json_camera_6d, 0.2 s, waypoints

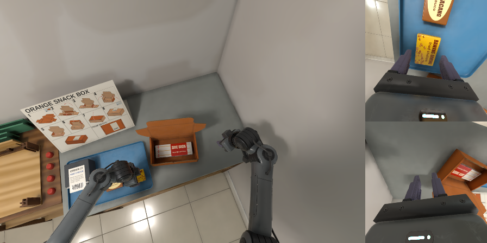R 191 93 844, -20 14 97, -76 61 -24, 30. L -239 274 885, 0 38 93, -32 -88 36, 73. Base. Head 12 68. Camera 977, 0 -38 -93
{"right": {"position": [0.191, 0.093, 0.844], "rotation": [0.621, 0.784, 0.019, -0.757, 0.606, -0.244], "gripper": 0.030}, "left": {"position": [-0.239, 0.274, 0.885], "rotation": [-0.948, 0.296, -0.121, -0.320, -0.877, 0.360], "gripper": 0.073}, "base": [0.000, 0.000, 0.000], "head": [0.209, 1.186]}

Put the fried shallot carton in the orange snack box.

{"right": {"position": [0.191, 0.093, 0.844], "rotation": [0.621, 0.784, 0.019, -0.757, 0.606, -0.244], "gripper": 0.030}, "left": {"position": [-0.239, 0.274, 0.884], "rotation": [-0.948, 0.295, -0.121, -0.319, -0.877, 0.359], "gripper": 0.073}, "base": [0.000, 0.000, 0.000], "head": [0.206, 1.186]}
